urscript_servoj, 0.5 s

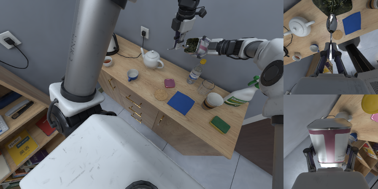R joints 116 -20 53 82 -58 -164, 719 139 283, 14 87 -48, -62 -29 -72, 73. L joints 149 -6 89 7 -57 152, 591 203 339, 4 -2 -100, -46 -89 0, 6. Torso joints 697. Camera 109 43 673, 39 31 -87, 63 -78 0
servoj([2.0163, -0.3431, 0.9281, 1.4346, -1.0163, -2.8562]) # right
rq_move(61) # right
servoj([2.5933, -0.1014, 1.5549, 0.1246, -0.9927, 2.6567]) # left
rq_move(239) # left
set_torso([0.697])

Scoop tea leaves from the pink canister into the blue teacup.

servoj([2.0161, -0.3426, 0.9272, 1.4341, -1.0166, -2.8561]) # right
rq_move(96) # right
servoj([2.5117, -0.1252, 1.4327, 0.1175, -1.0622, 2.6856]) # left
rq_move(255) # left
